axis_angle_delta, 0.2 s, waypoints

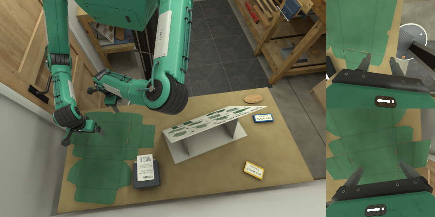R 552 -32 123, 0 0 -100, 27 -96 0, 110. L 370 26 123, 8 2 -100, -96 -26 -8, 56. Base. Camera 668 436 876, -42 -20 -89, -33 94 -6

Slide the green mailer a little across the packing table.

right position: 0.4 -0.3 -0.2; rotation: 0.51 0.60 -0.61 0.1
left position: 0.4 -0.3 -0.1; rotation: 0.81 0.57 0.09 0.2
